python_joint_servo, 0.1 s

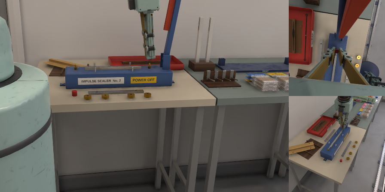R joints 34 44 107 -16 25 69, 652 -469 125, 0 -14 -99, -100 -1 0, 17. Torso joints 164. Base. Camera -530 -194 408, 91 -20 -36, -20 -98 4
arm.servo_j([0.596, 0.766, 1.869, -0.273, 0.441, 1.211])
arm.gripper.move(0.017)
torso.move(0.164)
base.move(0.000, 0.000, 0.000)

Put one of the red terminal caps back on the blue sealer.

arm.servo_j([0.596, 0.772, 1.868, -0.277, 0.437, 1.215])
arm.gripper.move(0.008)
